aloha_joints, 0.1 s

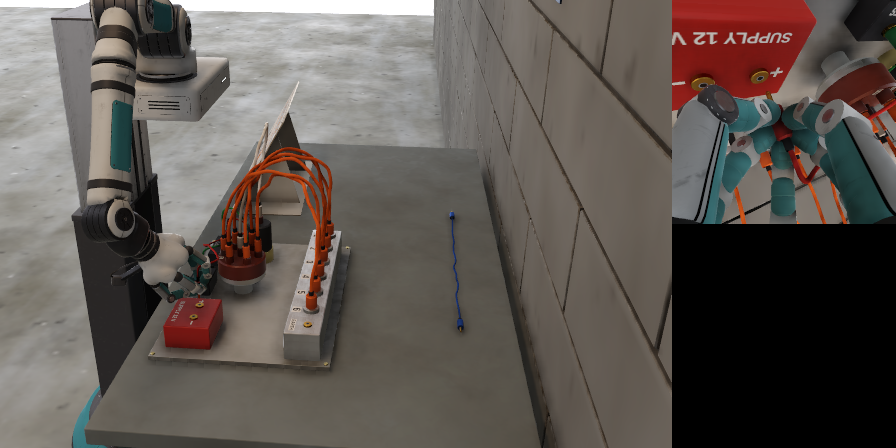R joints 83 66 80 32 68 -155, 237 -464 105, 43 51 -75, 48 57 67, 12, tips 0 -18 145, 11 -4 146, 8 9 144, -8 9 143, -11 -4 147. Torso joints 867. Base. Camera 625 -1708 832, -8 90 -42, 100 9 0
[1.454, 1.159, 1.400, 0.552, 1.189, -2.698, 0.08, 0.000, -0.018, 0.145, 0.011, -0.004, 0.146, 0.008, 0.009, 0.144, -0.008, 0.009, 0.143, -0.011, -0.004, 0.147, 0.867, 0.000, 0.000, 0.000]

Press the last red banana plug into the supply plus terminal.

[1.453, 1.162, 1.398, 0.550, 1.186, -2.703, 0.07, 0.000, -0.011, 0.140, -0.015, 0.008, 0.124, -0.012, -0.010, 0.123, 0.011, -0.008, 0.124, 0.017, 0.010, 0.122, 0.867, 0.000, 0.000, 0.000]
